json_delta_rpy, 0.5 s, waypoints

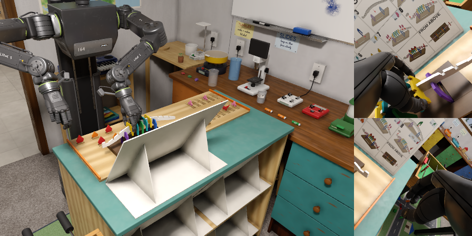R 519 -312 177, 0 0 -100, 100 1 0, 19, tips 13 24 105, 20 55 105, 5 55 105, -9 34 55, -19 34 49. L 574 -89 109, -1 0 -100, -100 -1 1, 29, tips 12 -10 104, 12 -65 105, 5 -37 56, -8 -35 50, -18 -34 45. Base. Camera 1406 -574 721, -65 57 -51, 64 77 4

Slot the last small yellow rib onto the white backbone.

{"right": {"position": {"x": 0.1, "y": 0.2, "z": 0.0}, "grip": 0.24, "thumb": {"thumb_x": 0.1, "thumb_y": 0.0, "thumb_z": 0.0}, "index": {"index_x": 0.0, "index_y": -0.1, "index_z": 0.2}, "ring": {"ring_x": 0.0, "ring_y": 0.5, "ring_z": -0.3}, "little": {"little_x": 0.3, "little_y": 0.0, "little_z": -0.2}}, "left": {"position": {"x": -0.8, "y": 0.2, "z": 1.3}, "grip": 0.39, "thumb": {"thumb_x": 0.4, "thumb_y": 2.1, "thumb_z": 0.1}, "index": {"index_x": 0.2, "index_y": -2.2, "index_z": 0.2}, "middle": {"middle_x": 0.0, "middle_y": -0.1, "middle_z": 0.0}, "ring": {"ring_x": 0.0, "ring_y": -0.1, "ring_z": -0.1}, "little": {"little_x": 0.2, "little_y": 0.5, "little_z": 0.2}}, "base": {"forward": 0.1, "left": -0.2, "turn_left": 0.0}}
